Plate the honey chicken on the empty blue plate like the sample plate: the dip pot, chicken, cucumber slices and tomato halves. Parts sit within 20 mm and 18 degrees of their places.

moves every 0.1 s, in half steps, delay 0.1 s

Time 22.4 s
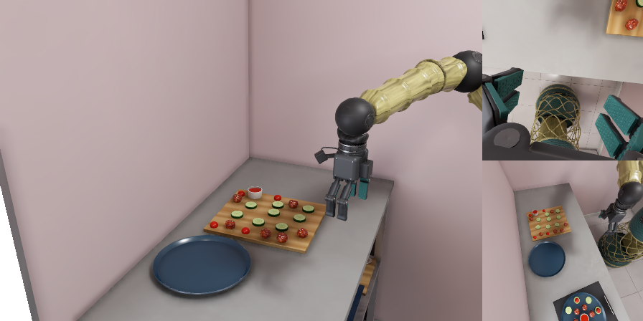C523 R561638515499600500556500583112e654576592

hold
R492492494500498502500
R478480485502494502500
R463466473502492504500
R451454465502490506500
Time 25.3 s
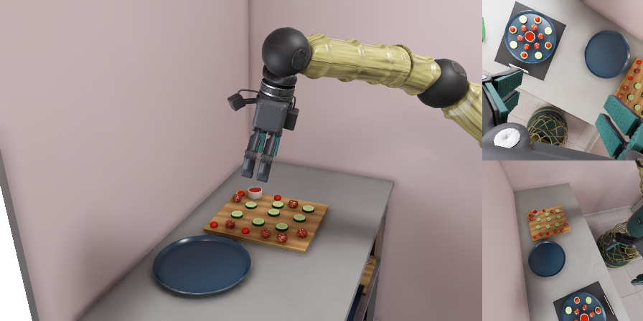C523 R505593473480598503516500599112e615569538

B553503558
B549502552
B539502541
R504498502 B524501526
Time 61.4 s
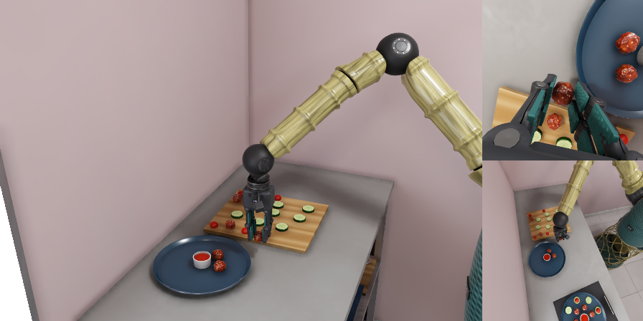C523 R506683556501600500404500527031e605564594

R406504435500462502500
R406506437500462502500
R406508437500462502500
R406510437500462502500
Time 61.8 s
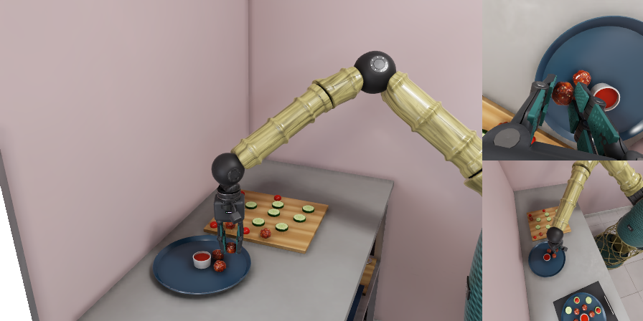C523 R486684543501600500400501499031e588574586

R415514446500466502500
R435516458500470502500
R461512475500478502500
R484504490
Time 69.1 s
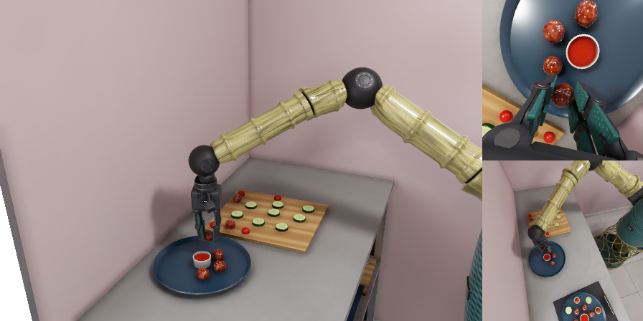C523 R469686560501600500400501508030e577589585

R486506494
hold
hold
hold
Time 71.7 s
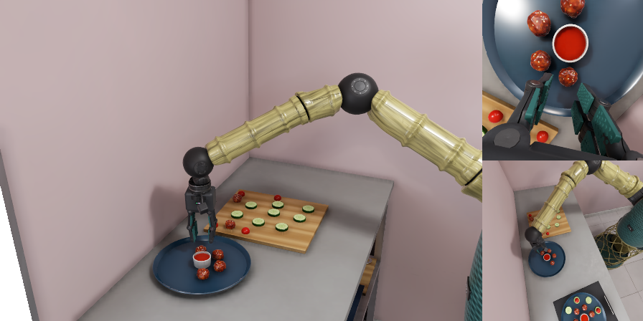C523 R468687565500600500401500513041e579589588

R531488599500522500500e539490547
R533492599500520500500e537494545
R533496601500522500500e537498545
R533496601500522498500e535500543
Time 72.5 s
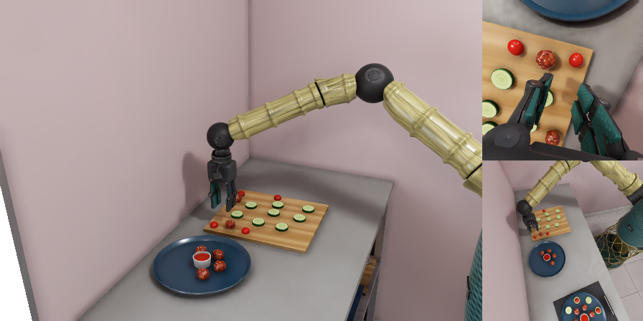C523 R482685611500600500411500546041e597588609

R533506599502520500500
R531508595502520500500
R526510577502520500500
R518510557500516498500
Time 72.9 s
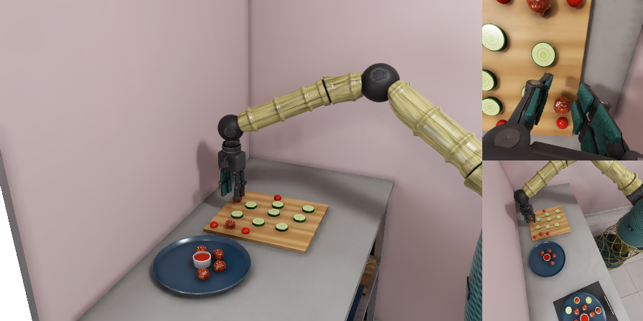C523 R488686630500600500418500557041e601589615

R509506526500508498500
R502502508e504506506
R500498498
hold
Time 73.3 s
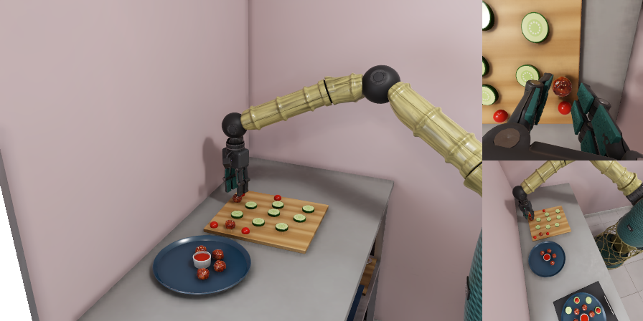C523 R491688638500600500423501563041e603591617

hold
hold
R500512498502500502503
R500526498
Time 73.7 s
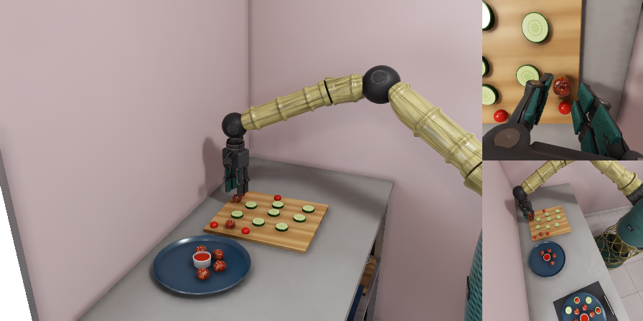C523 R491688638500600500423500563041e603591617

R502532500500500500500
R500528500
R500520498
R500512498
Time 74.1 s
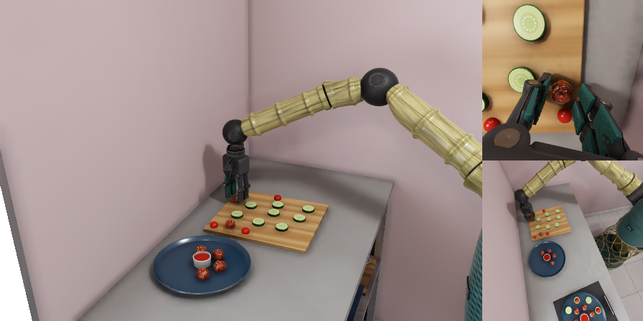C523 R491694638500600500423500563044e602593618

hold
hold
hold
R500500498500500500484
hold
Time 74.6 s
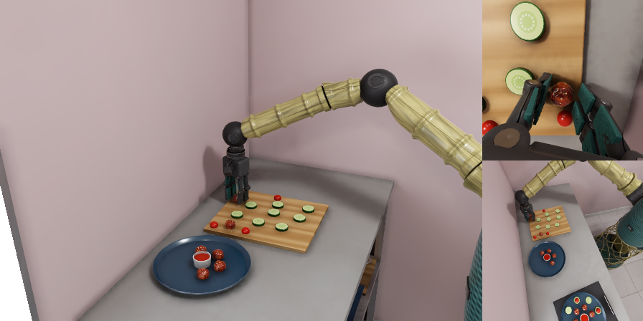C523 R491695638500600500423500563044e601594618

hold
hold
R500482500
R500452500
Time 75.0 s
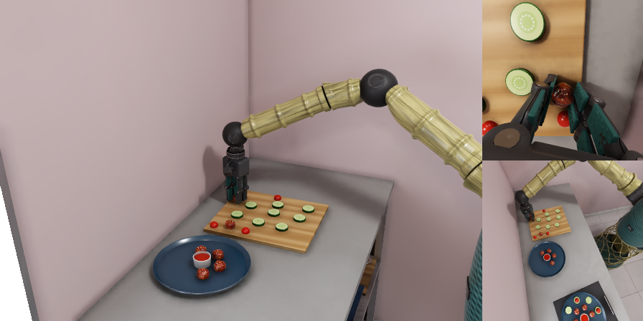C523 R491695638500600500423500563030e601594618

R498442488
R491458470
R481478447e488486482
R474486429e481486473
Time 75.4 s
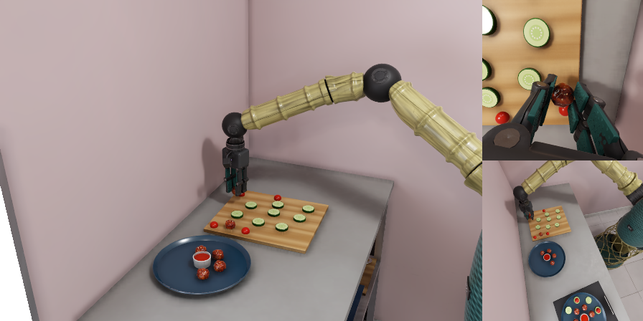C523 R490686635499600500423499563030e602590616

R470484413e475484465
R467484399e469482457
R465488393e465482453
R463492393e463486451
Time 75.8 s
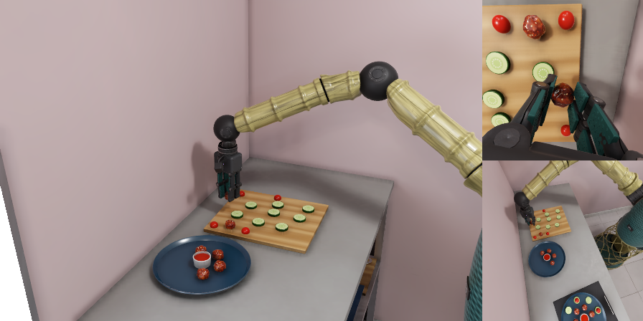C523 R484683618500600500423500563030e597586609

R463494395e463490449
R463496393e461494447
R463498393e461496445
R463498393e461498445
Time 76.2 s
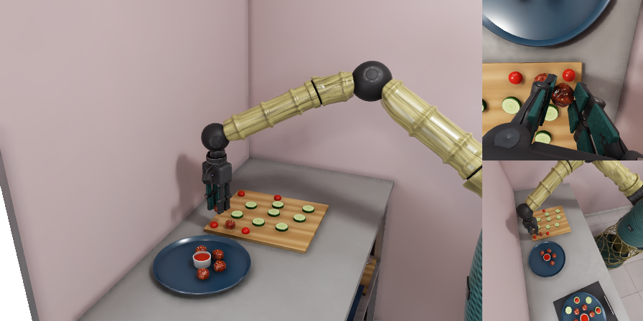C523 R476682595500600500423500563030e589584597

R463500393e460502443
R463504393e460504441
R463506393e460508439
R463506393e460510437
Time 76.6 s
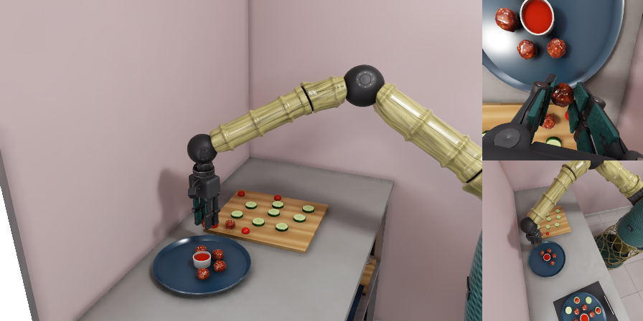C523 R468682572500600500423500563030e581584585

R465508399e462514439
R469510407e464516443
R472512419e469516451
R478512433e475514457
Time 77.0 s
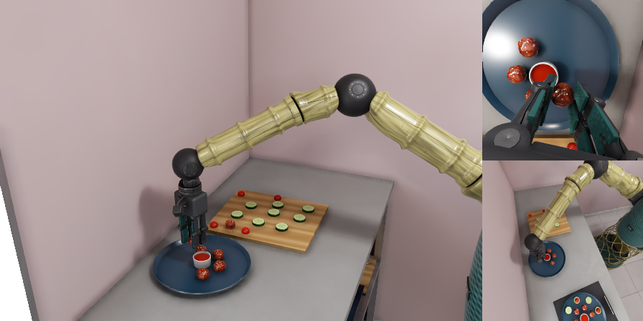C523 R461684550500600500423500563030e572587571

R481510447e481514467
R487512460e485514476
R491510476e490510486
Re496504494
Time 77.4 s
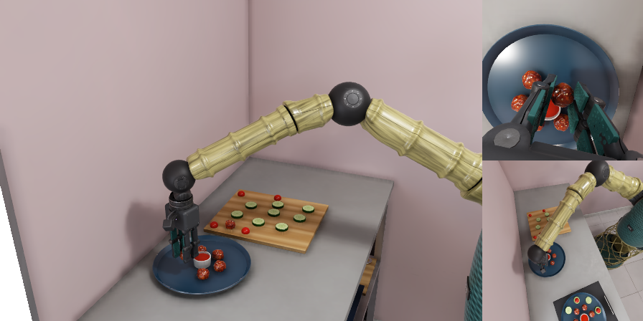C523 R457687538500600500423500563030e567590564

hold
R502498500
hold
R500508500
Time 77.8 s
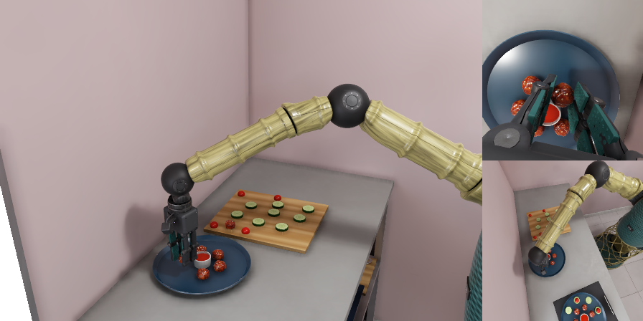C523 R456687537500600500423500563030e567590563

R502524502
R502536502
R502538500
R500530500
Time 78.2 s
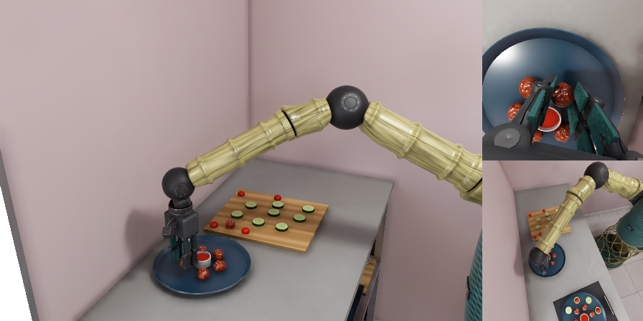C523 R456692537500600500423500563030e566592563

R500520500
R500510500
hold
hold
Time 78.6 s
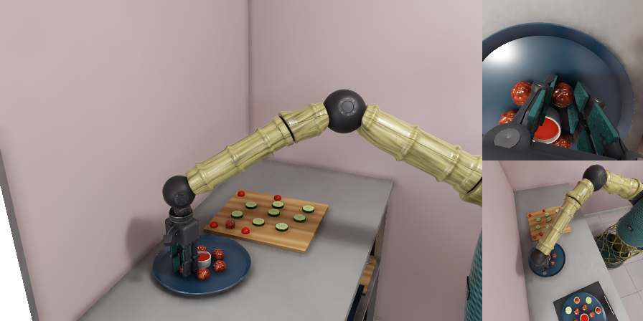C523 R457697537500600500423500563030e565594563

R500500500
hold
R500500500502502500507
hold
R500500500500500500500
hold
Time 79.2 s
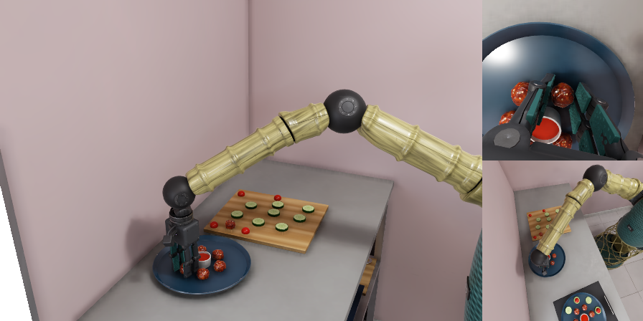C523 R457697537500600501423500564037e565594562

hold
hold
R500468498
R504440504500502500500e516474506
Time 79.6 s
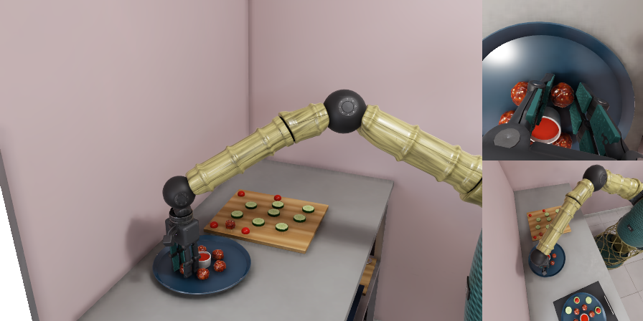C523 R457697537500600500423500564037e566593562

R519442533500512500500e527464525
R536468567500524500500e537460541
R546482591500534500500e543458551
R551486595500538500500e547462555
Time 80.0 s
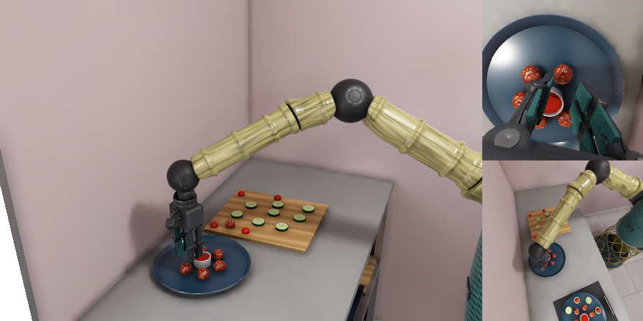C523 R460687544500600500429499570037e571587567

R551490597500538500500
R551494599500538500500
R551498601500538498500
R553498599500538498500
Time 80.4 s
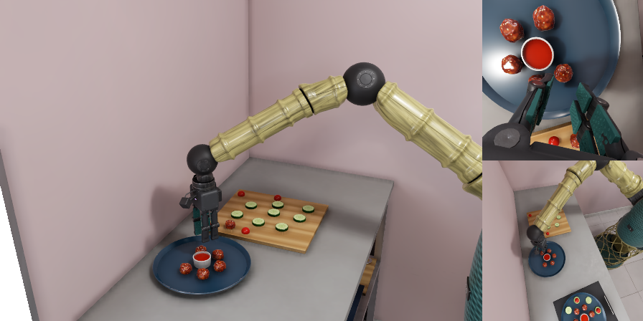C523 R471685565499600500451500587037e581579579

R553502597500538500500
R551508595502536500500e539484543
R540510577502532498500
R529512555500528498500
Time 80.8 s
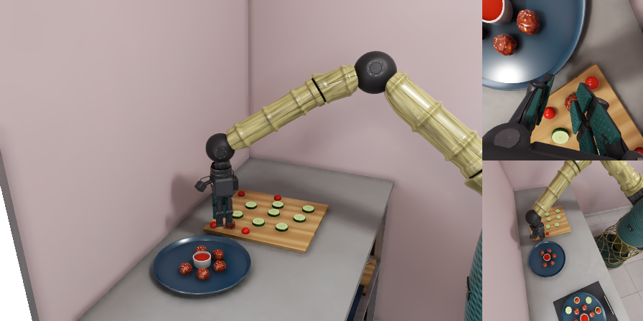C523 R482686586499600500477500597037e590574588

R515508526500516500500
hold
hold
hold
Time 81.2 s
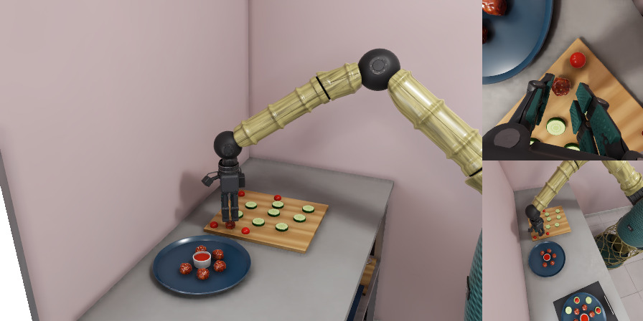C523 R486687594499600500490500600037e593574591

R498514496502500498507
R500526496
R500532496
R500530498
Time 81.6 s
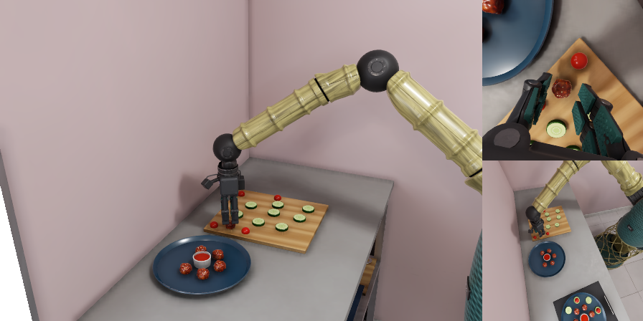C523 R486690593500600501490499600044e591575590

R502522500
R500512500
R500504500
hold
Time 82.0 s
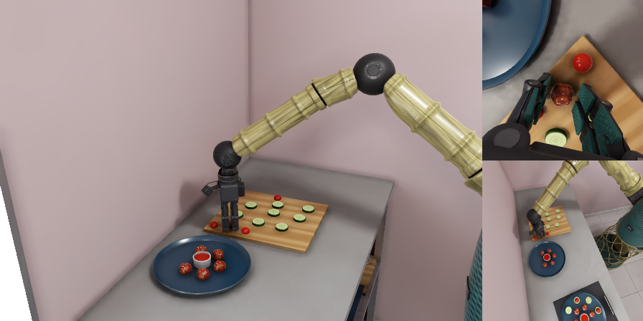C523 R486695593500600501490499600044e589577590

hold
R500500500500500500484
hold
hold
hold
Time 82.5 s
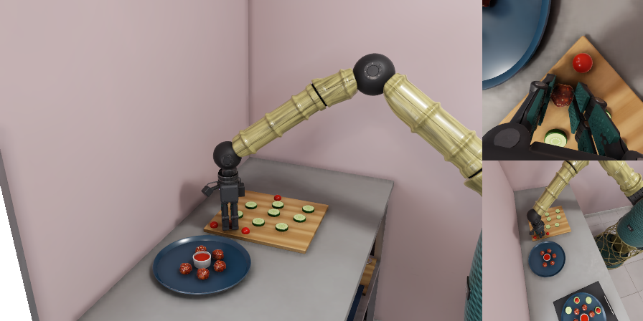C523 R486695593500600501490499600031e589577590

R500482498
R500452498
R490440486
R473456461500502500500
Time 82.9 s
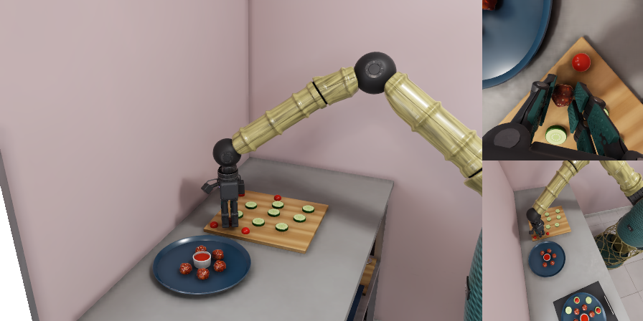C523 R486691593500600501490499600030e591575590

R454480439500504500500e471506463
R446490427500504500500e461514457
R446492425500504500500e457518451
R444494422500504500500
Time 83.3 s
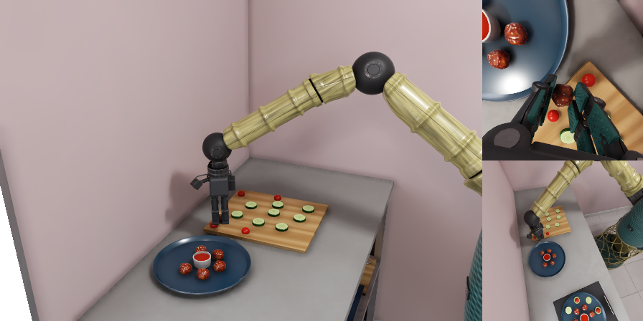C523 R478685582500600500493500600030e586575583

R442500424500504500500
R444504424500504500500
R444504424500504502500
R446508423500504502500
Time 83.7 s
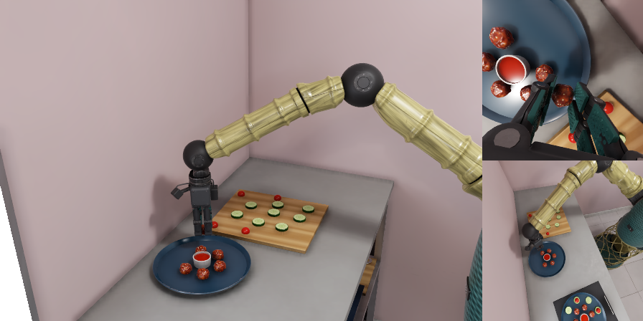C523 R464684564501600500496500600030e574582567

R452512433500504500500
R463516449500504500500
R479512469
R492504488
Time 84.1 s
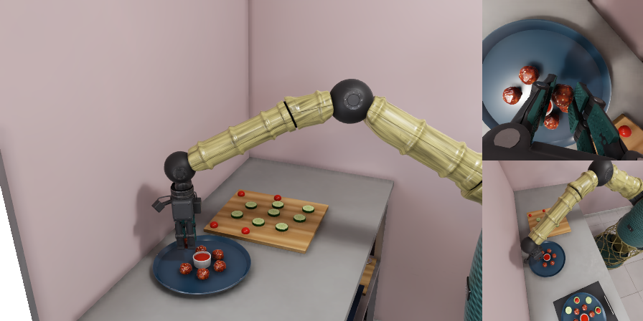C523 R456687552501600500499500600030e568587560

hold
hold
hold
R498516500
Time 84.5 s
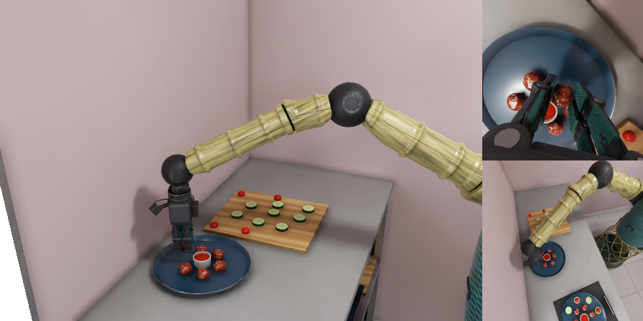C523 R455687550500600500499500600030e567588558

R498532500500500502500e492516508
R498542500e492520508
R500538500e492518506
R500524498
